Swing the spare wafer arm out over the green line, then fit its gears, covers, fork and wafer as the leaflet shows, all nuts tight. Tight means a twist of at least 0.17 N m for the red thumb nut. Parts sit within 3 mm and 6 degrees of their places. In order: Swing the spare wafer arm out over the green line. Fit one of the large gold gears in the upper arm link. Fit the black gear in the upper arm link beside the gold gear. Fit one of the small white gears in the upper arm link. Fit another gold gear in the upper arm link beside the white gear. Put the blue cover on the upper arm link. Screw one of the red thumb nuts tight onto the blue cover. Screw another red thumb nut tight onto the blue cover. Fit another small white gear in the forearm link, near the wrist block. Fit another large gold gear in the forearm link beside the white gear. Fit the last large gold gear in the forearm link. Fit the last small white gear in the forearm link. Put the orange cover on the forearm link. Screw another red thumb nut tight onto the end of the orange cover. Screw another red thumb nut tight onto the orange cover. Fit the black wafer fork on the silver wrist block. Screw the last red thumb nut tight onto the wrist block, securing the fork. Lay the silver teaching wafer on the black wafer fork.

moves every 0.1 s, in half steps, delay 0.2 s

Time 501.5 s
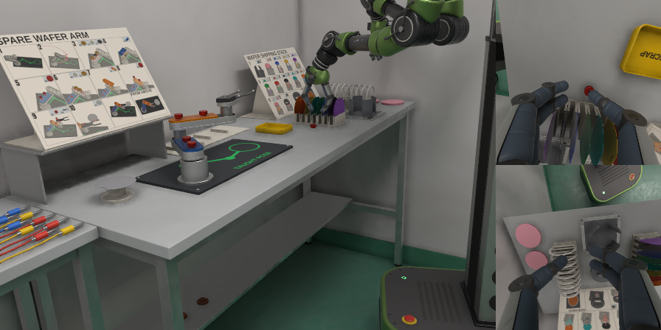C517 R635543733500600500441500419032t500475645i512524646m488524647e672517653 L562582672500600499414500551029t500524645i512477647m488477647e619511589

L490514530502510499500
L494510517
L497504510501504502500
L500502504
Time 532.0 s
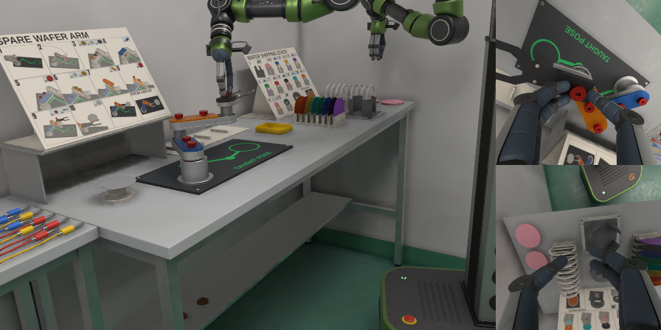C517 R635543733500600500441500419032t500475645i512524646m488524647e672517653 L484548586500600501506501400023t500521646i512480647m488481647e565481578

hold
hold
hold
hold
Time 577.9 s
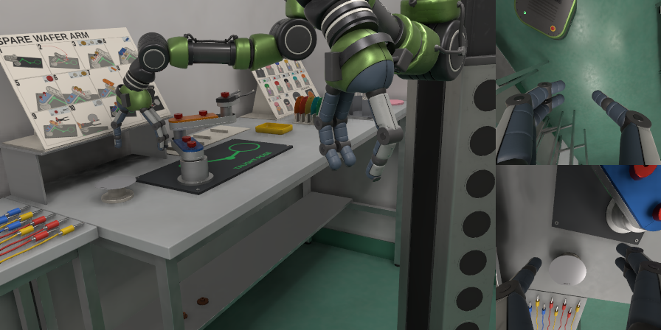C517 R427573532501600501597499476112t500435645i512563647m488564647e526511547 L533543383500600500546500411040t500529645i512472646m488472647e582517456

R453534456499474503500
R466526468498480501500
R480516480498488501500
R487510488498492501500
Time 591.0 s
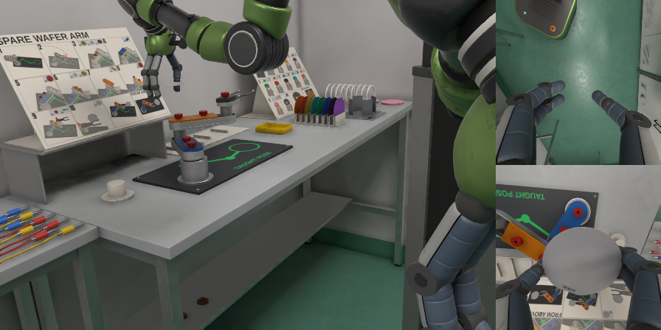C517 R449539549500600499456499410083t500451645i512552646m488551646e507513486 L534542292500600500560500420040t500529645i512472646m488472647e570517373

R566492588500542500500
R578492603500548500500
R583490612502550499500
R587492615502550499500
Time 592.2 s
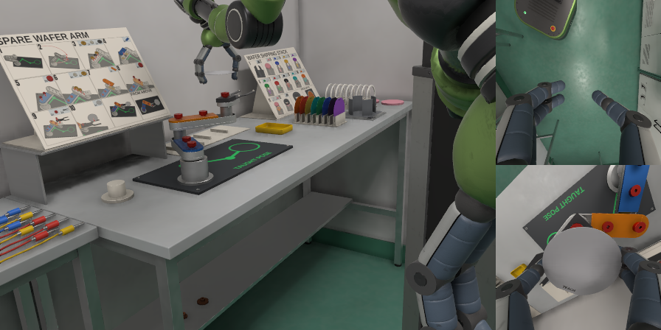C517 R484539599500600499407499462083t500451645i512552646m488551646e507500518 L534542292500600500560500420040t500529645i512472646m488472647e570517372

R562522577502530499500
R545522556502522499500
R531524537502514499500
R519522521
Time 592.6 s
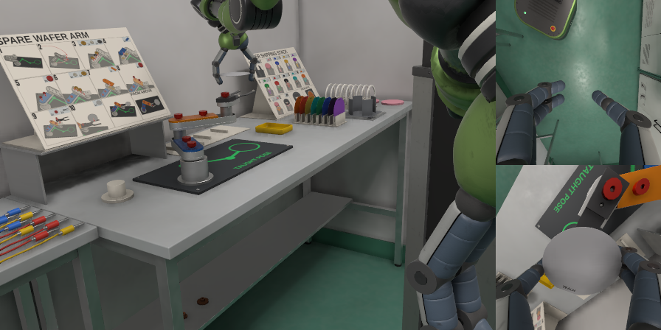C517 R494543613500600499402500480083t500451645i512552646m488551646e509491529 L534542293500600500560500420040t500529645i512472646m488472647e570517372

R510520509
R506514504
hold
R502504499
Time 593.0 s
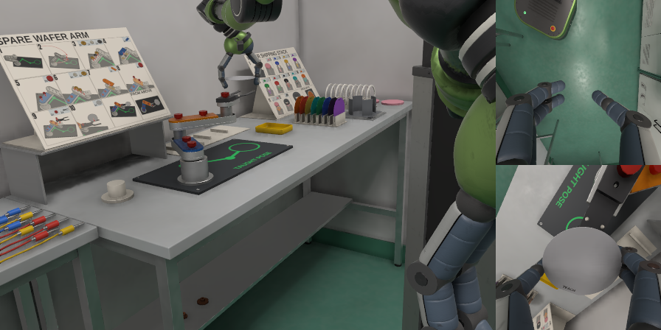C517 R496547616500600500401500483083t500451645i512552646m488551646e509488532 L534542292500600500560500420040t500529645i512472646m488472647e570517372

hold
R501500497500502500500
hold
hold
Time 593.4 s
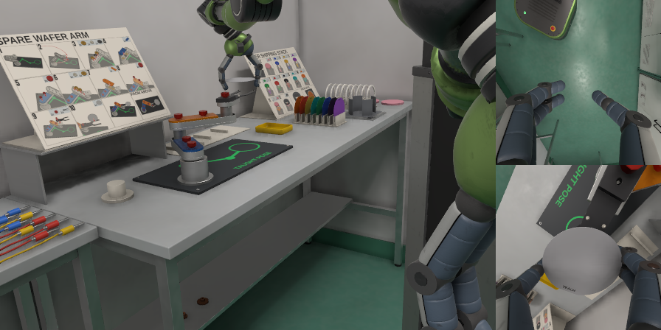C517 R496547616500600500401500483083t500451645i512552646m488551646e509488532 L534542292500600500560500420040t500529645i512472646m488472647e570517372

hold
hold
R504498499
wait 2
R503500497501498502500
R504502494501496502500
R503506492
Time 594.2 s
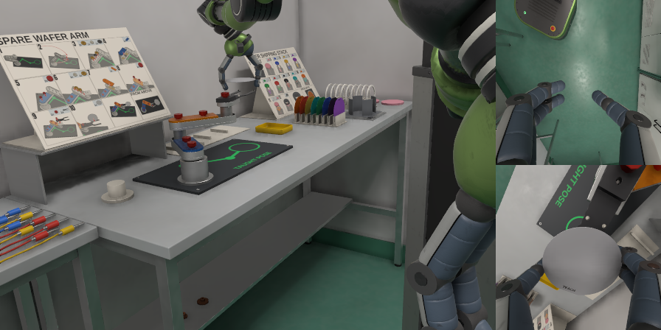C517 R496548616500600500401500484083t500451645i512552646m488551646e509488532 L534542292500600500560500420040t500529645i512472646m488472647e570517372

R504510494
R503510497500498500500
R502512499
R502512499
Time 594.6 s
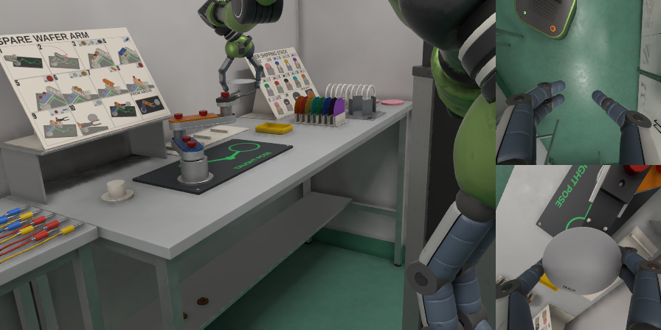C517 R496549615500600500402500482083t500451645i512552646m488551646e509489531 L534542292500600500560500420040t500529645i512472646m488472647e570517372

R502514499
R501512497
R501512497
R501512497
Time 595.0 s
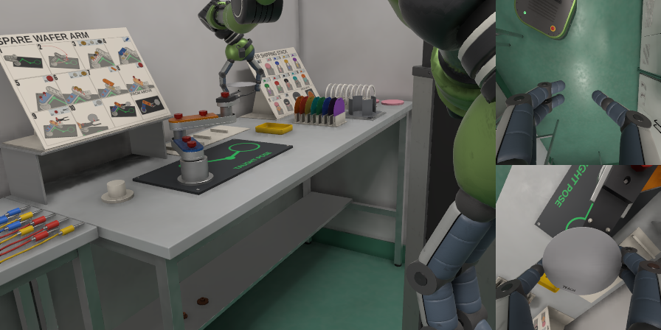C517 R496552615500600500402500482083t500451645i512552646m488551646e509489532 L534542293500600500560500420040t500529645i512472646m488472647e570517372

R501514497
R502514499
R502512499
R504512499
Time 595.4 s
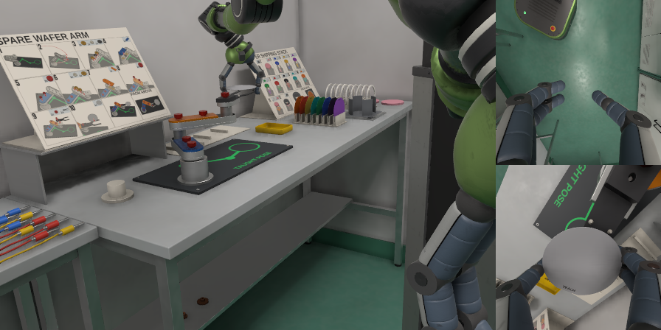C517 R496554615500600500402500482083t500451645i512552646m488551646e509489532 L534542292500600500560500420040t500529645i512472646m488472647e570517372

R503512497
R501512497
R501514497
R502510499
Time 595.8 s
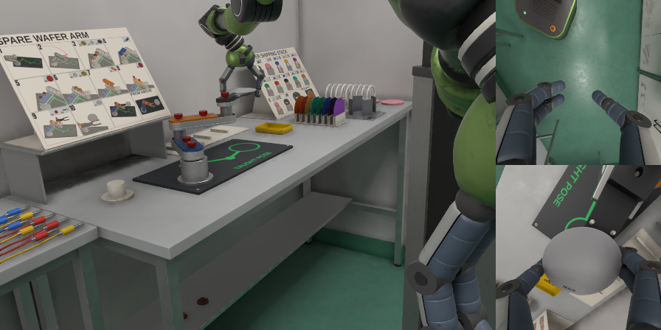C517 R496556615500600500402500482083t500451645i512552646m488551646e509489532 L534542292500600500560500420040t500529645i512472646m488472647e570517372

hold
hold
R503500497
hold
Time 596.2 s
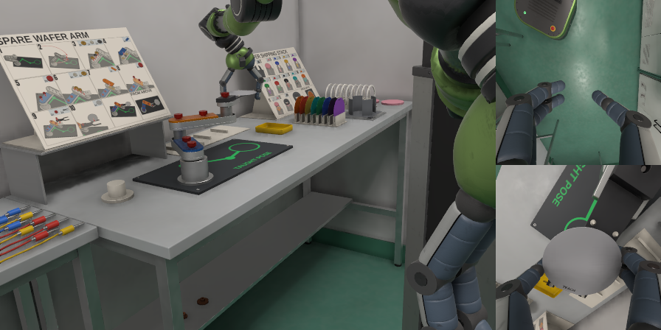C517 R496558615500600500402500482083t500451645i512552646m488551646e509488532 L534542293500600500560500420040t500529645i512472646m488472647e570517372

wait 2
Rt500502500i500498500m500499500
Rt500501500i500500501m500500501
Rt500498500i500502500m500502500
Rt500497500i500503500m500503500
Rt500496500i500503500m500503500
Rt500490500i500507500m500507500
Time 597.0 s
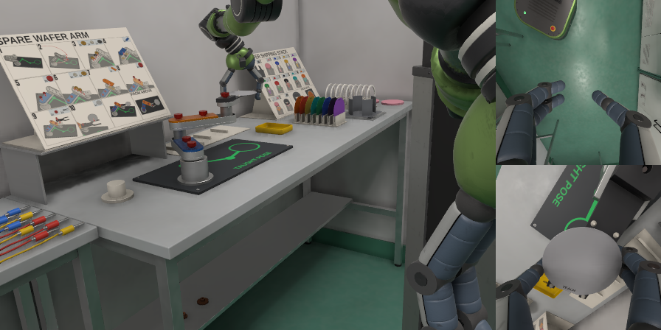C517 R496558615500600500402500482087t500450645i512553646m488553646e509488532 L534542292500600500560500420040t500529645i512472646m488472647e570517372

Rt500484500i500514500m500514500
Rt500486500i500511500m500511500
hold
hold
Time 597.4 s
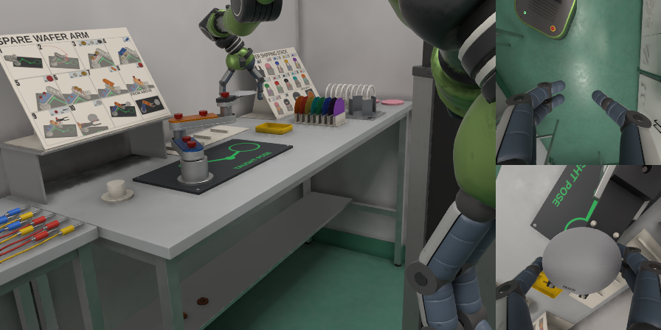C517 R496558615500600500402500482110t500437645i512564647m488564647e509488532 L534542292500600500560500420040t500529645i512472646m488472647e570517372

R502488499
R502470499
R501444497
R500416496
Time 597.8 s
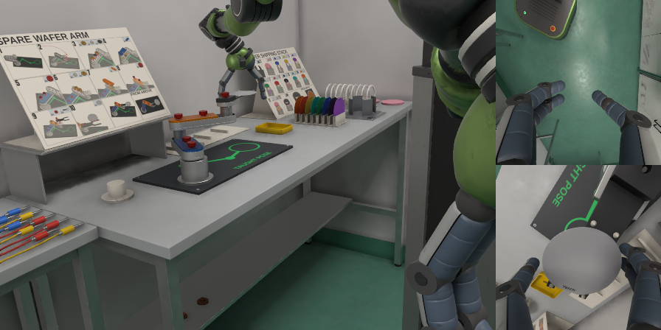C517 R496557615500600500402500482118t500432645i512567647m488567647e509489532 L534542292500600500560500420040t500529645i512472646m488472647e570517372

R498408484500496500500
R493418466500490500500
R486440441500480500500
R480460420500472500500
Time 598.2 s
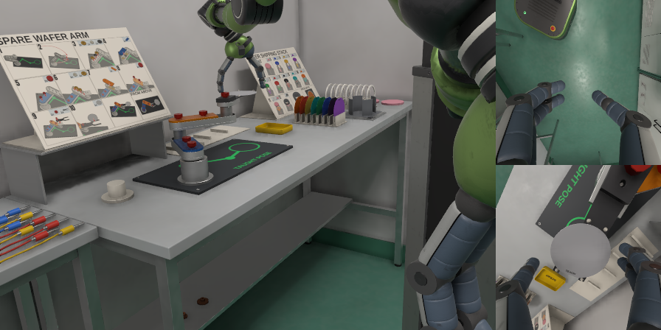C517 R496545614500600500402500481118t500432645i512567647m488567647e510491529 L534542293500600500560500420040t500529645i512472646m488472647e570517372

R474476399500466500500
R472488382497460499500
R475500373497456499500
R479510371497454499500
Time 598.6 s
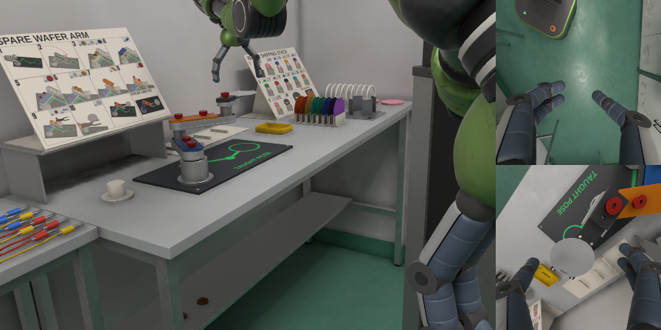C517 R492539602500600501406500466118t500432645i512567647m488567647e511502516 L534542292500600500560500420040t500529645i512472646m488472647e570517372

R484516384500458500500
R489516404500464500500
R493512426500472500500
R495508448498480501500
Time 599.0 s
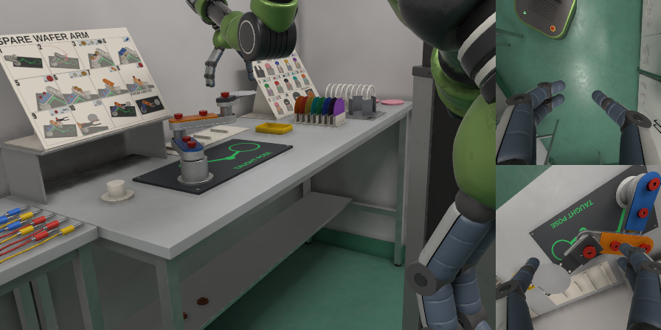C517 R489541583500600500417500445118t500432645i512567647m488567647e515511500 L534542292500600500560500420040t500529645i512472646m488472647e570517372

R498506467498488501500
R498504479
R500500489500496500500
hold
